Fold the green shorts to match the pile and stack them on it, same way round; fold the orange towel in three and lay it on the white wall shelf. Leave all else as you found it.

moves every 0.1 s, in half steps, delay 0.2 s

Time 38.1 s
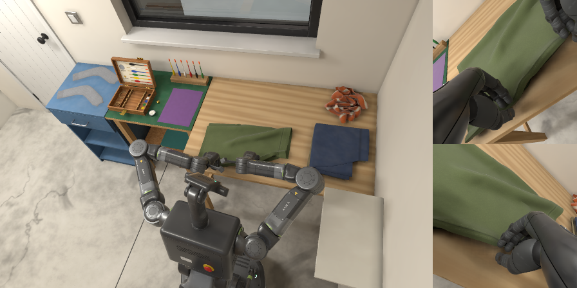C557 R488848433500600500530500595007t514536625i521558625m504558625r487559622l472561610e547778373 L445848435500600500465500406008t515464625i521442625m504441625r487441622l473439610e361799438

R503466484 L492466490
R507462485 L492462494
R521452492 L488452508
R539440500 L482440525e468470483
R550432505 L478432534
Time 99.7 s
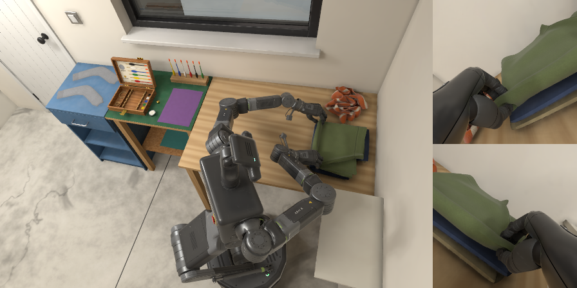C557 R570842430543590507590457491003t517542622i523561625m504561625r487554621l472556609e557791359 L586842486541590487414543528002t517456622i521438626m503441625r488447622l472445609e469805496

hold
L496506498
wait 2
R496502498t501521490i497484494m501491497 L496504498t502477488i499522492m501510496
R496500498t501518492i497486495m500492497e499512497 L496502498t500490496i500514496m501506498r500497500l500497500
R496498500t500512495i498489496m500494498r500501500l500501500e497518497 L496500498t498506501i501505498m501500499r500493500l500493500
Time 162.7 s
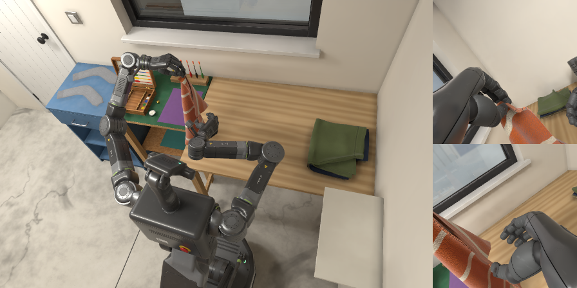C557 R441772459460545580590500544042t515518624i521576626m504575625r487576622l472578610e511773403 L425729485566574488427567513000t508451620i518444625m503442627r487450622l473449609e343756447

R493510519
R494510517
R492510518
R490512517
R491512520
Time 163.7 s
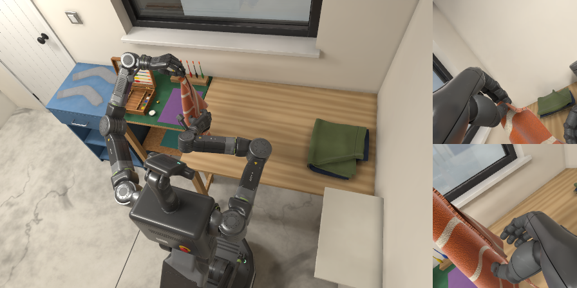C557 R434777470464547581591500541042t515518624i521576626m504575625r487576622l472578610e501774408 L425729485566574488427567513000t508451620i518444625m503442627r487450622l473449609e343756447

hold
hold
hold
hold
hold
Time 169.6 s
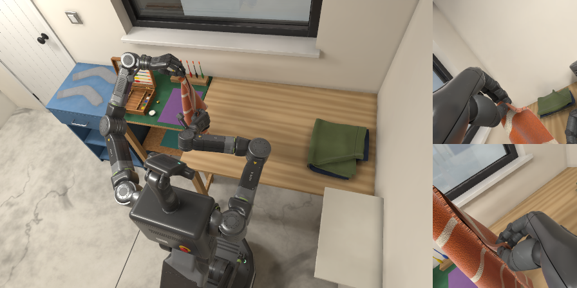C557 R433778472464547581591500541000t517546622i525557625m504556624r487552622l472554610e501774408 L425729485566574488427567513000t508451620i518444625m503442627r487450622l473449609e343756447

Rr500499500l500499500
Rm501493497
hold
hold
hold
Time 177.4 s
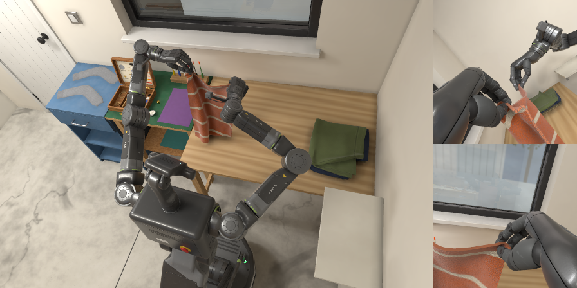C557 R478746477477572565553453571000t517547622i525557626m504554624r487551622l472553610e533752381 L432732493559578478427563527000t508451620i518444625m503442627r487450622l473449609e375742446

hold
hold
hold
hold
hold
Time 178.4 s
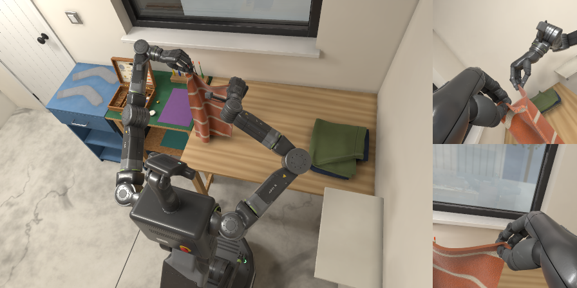C557 R478746477477572565553453571000t517547622i525557626m504554624r487551622l472553610e533752381 L432732493559578478427563527000t508451620i518444625m503442627r487450622l473449609e375742446

hold
R499500497
Re501494498 L500500496e489504504
Le483506503
Re500488496 L498500495e480502504
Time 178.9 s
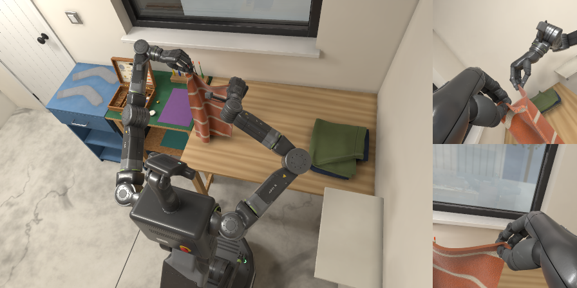C557 R478746477477572565553453571000t517547622i525557626m504554624r487551622l472553610e533752381 L432732493559578478427563527000t508451620i518444625m503442627r487450622l473449609e375742446

R501502498498500499500e500488496 Le483502503
R501498498e501484494 Le483498503
Re502482492 Le481494502
Re502480492 Le482490501
Re502482492 Le485490500
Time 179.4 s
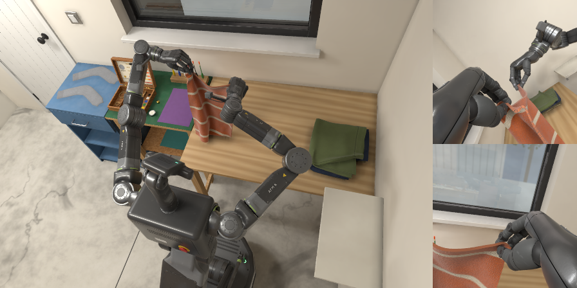C557 R478746478478573565552453571000t517547622i525557626m504554624r487551622l472553610e534749380 L432732493559578478427563527000t508451620i518444625m503442627r487450622l473449609e369743447

Re501484494 Le489490499
Re500484496 Le489490499
Re501482494 Le487488499
Re501478494 Le487484499
Re501478494 L498498495e487482500
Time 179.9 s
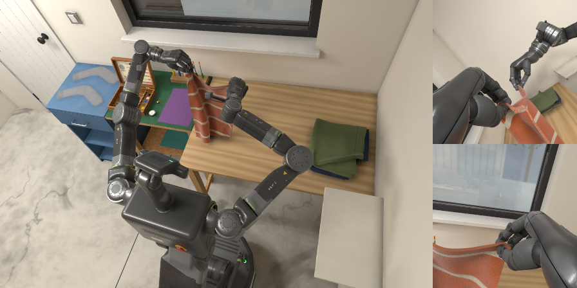C557 R478746477478573565552453571000t517547622i525557626m504554624r487551622l472553610e534743378 L432732493559578478427563527000t508451620i518444625m503442627r487450622l473449609e364740447

Re503478495 Le487484499
Re503478495 Le491484500
R502498496e502478496 Le493482501
Re502478496 L499496497e492480498
Re501484498 Le494484499
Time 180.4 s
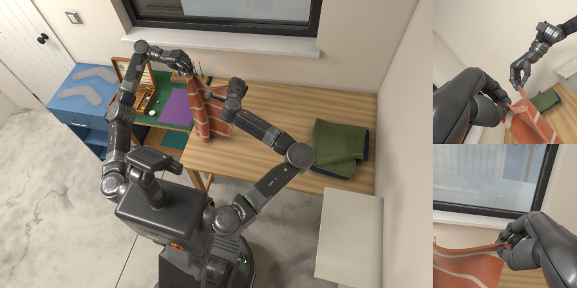C557 R478746477478573565552453571000t517547622i525557626m504554624r487551622l472553610e534738377 L432732493559578478427563527000t508451620i518444625m503442627r487450622l473449609e361736447

Re500488500 Le496490498
R499496497e500492500 Le500492500
Re499494502 Le502494501
hold
hold
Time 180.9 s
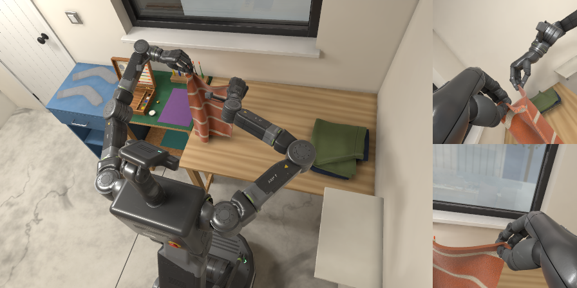C557 R478747477478573565552453571000t517547622i525557626m504554624r487551622l472553610e535734376 L432733493559578478427563527000t508451620i518444625m503442627r487450622l473449609e358733447

hold
hold
hold
hold
hold
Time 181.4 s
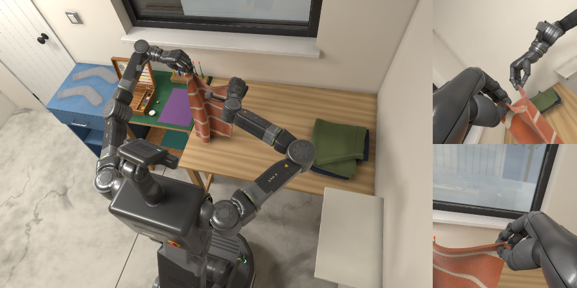C557 R478746477478573565552453571000t517547622i525557626m504554624r487551622l472553610e535734376 L432733493559578478427563527000t508451620i518444625m503442627r487450622l473449609e358733447

L500496496
hold
hold
hold
hold
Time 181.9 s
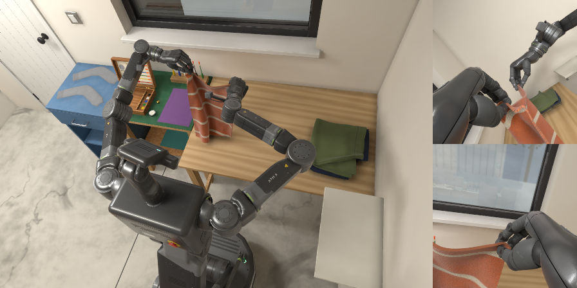C557 R478746477478573565552453571000t517547622i525557626m504554624r487551622l472553610e535734376 L432732493559578478427563527000t508451620i518444625m503442627r487450622l473449609e358733447

R500494496 L501496494506506501500
R501492494499500497500 L500496491514510504500
R502488492499498497500 L501494489519512507500
R502488490497498497500 L501494489521514507500
R502486490497498497500 L501496487523516508500
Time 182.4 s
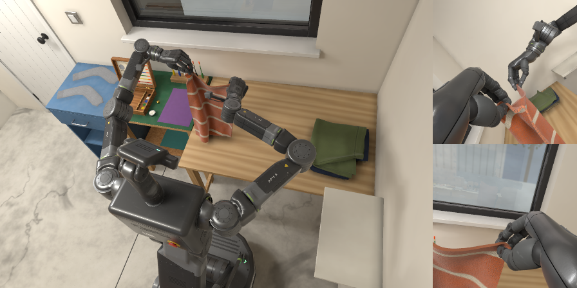C557 R478746477478573565552453571000t517547622i525557626m504554624r487551622l472553610e535733376 L432732493558579479428561532000t508451620i518444625m503442627r487450622l473449609e360732447

R502486490497498497500 L501494487525516507500
R502484490497498497500 L500496485527518508500
R502484490498498495500 L498494486529520509500
R501484489498498495500 L499496484530520512500
R502484490497498497500 L500494485532520512500
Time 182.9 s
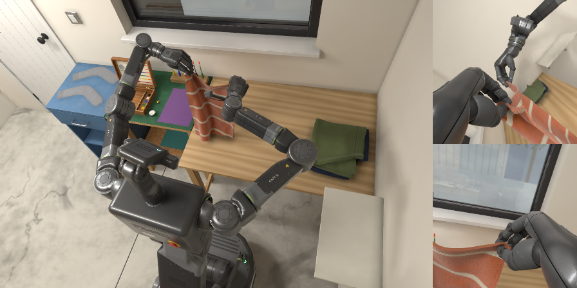C557 R479743475479575562550453573000t517547622i525557626m504554624r487551622l472553610e536731375 L432732491550586489430548553000t508451620i518444625m503442627r487450622l473449609e364726446

R503482488495496496500 L499496484533522511500
R503482488 L499494484533522511500
R501482487498498495500 L499496484533522511500
R501484489496498494500 L499496484533522511500
R501482489496496494500 L497496483533522511500e490482493
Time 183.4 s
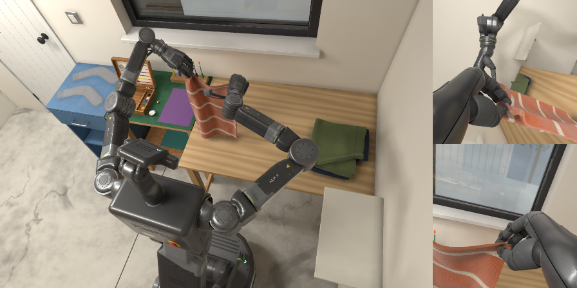C557 R480740473481578560546453576000t517547622i525557626m504554624r487551622l472553610e536728373 L432732489541591505438523575000t508451620i518445625m503442627r487450622l473449609e366721445

R502482490495498496500 L497496483533522511500
R503482488497498497500e501484494 L499496484533522511500t511477488
R501482487497498497500e501480494 L499496484531522510500
R502484490497496497500 L498496486531520510500
R502486490495498496500 L498496486529520509500
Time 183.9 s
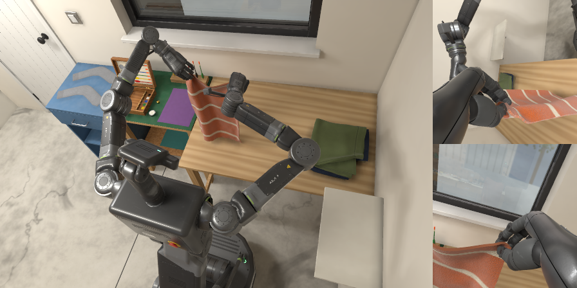C557 R480736471483580557542454578000t517547622i525557626m504554624r487551622l472553610e537724372 L431731486535591524454494588000t508451620i518445625m503441627r487450622l473449609e364717444

R502486490496498494500 L498498486527518508500
R500484491 L497498488527518508500
R500486491497498497500 L497498488524516509500
R502488492497498497500 L499498488521514507500
R502488492 L498498490519512507500
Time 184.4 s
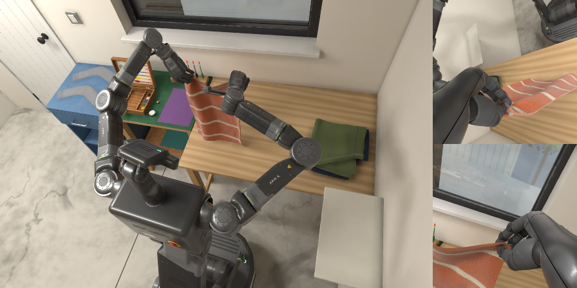C557 R481733469485583554539454580000t517547622i525557626m504554624r487551622l472553610e537721371 L431731484533585541470469590000t508450620i518445625m503441628r487450622l473449609e360715444

R501490494499498497500 L497498492515510505500
L498496495510506502500
hold
R499498497 L499498497
hold
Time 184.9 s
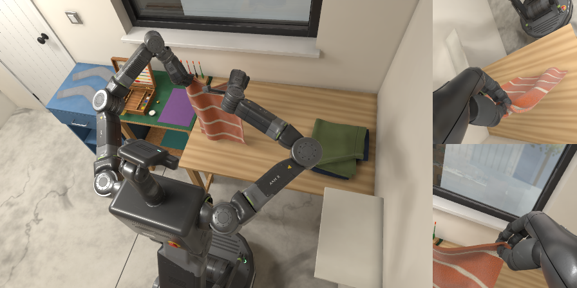C557 R482731468486584553537455581000t517547622i525557626m504554624r487551622l472553610e537720370 L431731483533580550481454587000t508450620i518445625m503440628r487450622l473449609e358714443

hold
hold
hold
L496498498
hold
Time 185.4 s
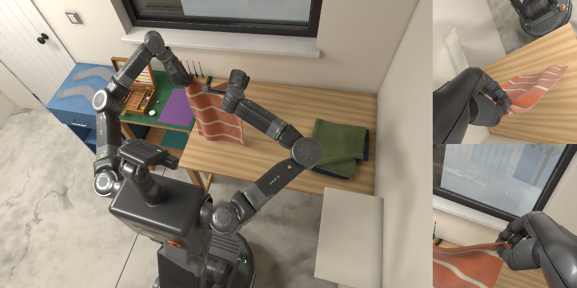C557 R482731468486584553537455581000t517547622i525557626m504554624r487551622l472553610e537720370 L431731483533580550481454587000t508450620i518445625m503440628r487450622l473449609e357714443

hold
hold
hold
hold
hold
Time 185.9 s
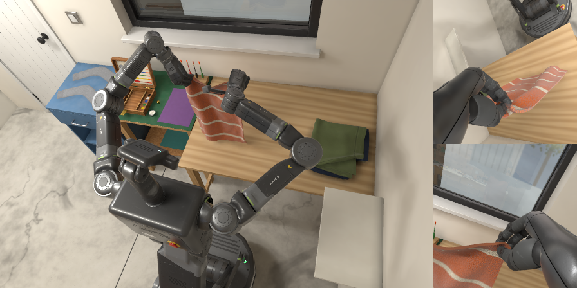C557 R482731468486584553537455581000t517547622i525557626m504554624r487551622l472553610e537720370 L430731483533580550481454587000t508450620i518445625m503440628r487450622l473449609e357714443

hold
hold
hold
hold
hold
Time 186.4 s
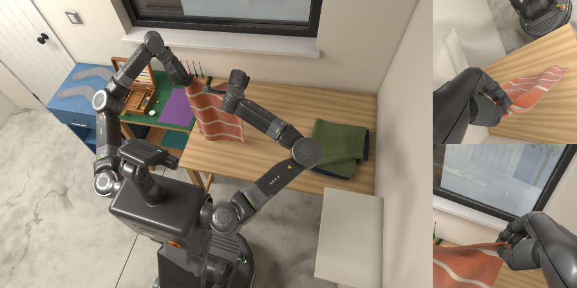C557 R482731468486584553537455581000t517547622i525557626m504554624r487551622l472553610e537720370 L430731483533580550481454587000t508450620i518445625m503440628r487450622l473449609e357714443

hold
hold
hold
hold
hold
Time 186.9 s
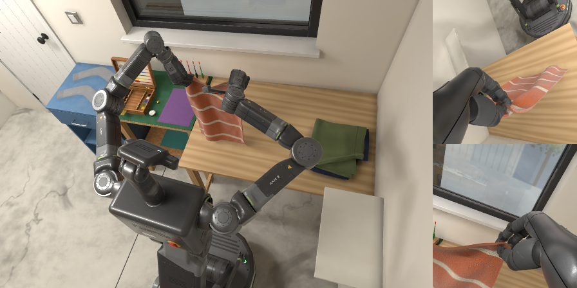C557 R482731468486584553537455581000t517547622i525557626m504554624r487551622l472553610e537720370 L430731483533580550481454587000t508450620i518445625m503440628r487450622l473449609e357714443

hold
hold
hold
R505502509 L502500510502500501500
R510504522 L507504523504500500500
R514508531 L510508531506498501500
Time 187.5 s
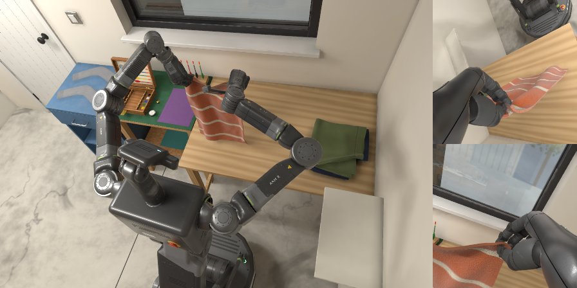C557 R482731468486584553537455581000t517547622i525557626m504554624r487551622l472553610e537720370 L430731483533580550481454587000t508450620i518445625m503440628r487450622l473449609e358714443

R516508532 L512510532506498501500
R514508531 L512508532504498500500
R513506528 L511508529505498498500
R512506527 L511506529507498499500
R513506528e493504510 L509506528
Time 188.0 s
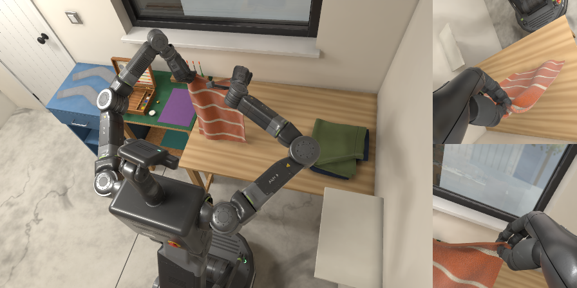C557 R485733476486584552537455582000t517547622i525557626m504554624r487551622l472553610e535722373 L433733491532578553480451585000t508450620i518445625m503440628r487450622l473449609e364715444

R513506528e490500513 L511506529504498500500e530492496
R513506528 L510508531506498501500
R513504528 L510506531506498501500
R515508529 L510508531504498500500
R513508530 L511508529504498500500
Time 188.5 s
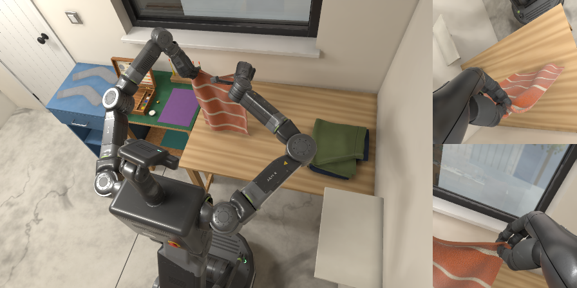C557 R489735483486584553537455581000t517547622i525557626m504554624r487551622l472553610e534723375 L436735499531576557479447582000t508450620i518445625m503440628r487450622l473449609e369714443

R510508527 L510510527504498500500
R504510506 L501510507503500499500
R497512483 L494512484498502499500
R489514471 L487514470496502500500
R488514468 L486514467494502499500
